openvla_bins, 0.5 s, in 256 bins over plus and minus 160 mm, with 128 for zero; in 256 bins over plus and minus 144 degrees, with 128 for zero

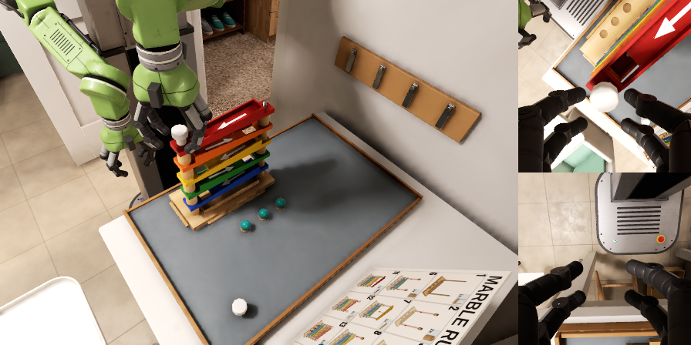R -328 -25 831, -11 59 80, 79 -44 43, 44, tips 18 -30 146, 18 30 147, -18 30 146, -18 -30 147. L -145 -62 566, -6 64 76, 99 15 -5, 39, tips 18 27 146, 18 -27 147, -18 -27 147, -18 26 147. Base. Camera 1446, 6 -65 -76

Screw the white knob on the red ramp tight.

128 128 128 128 128 128 88 128 128 128 128 128 128 128 128 128 128 128 128 141 124 132 131 92 86 78 128 128 128 128 128 128 128 128 128 128 128 128 128 128 128
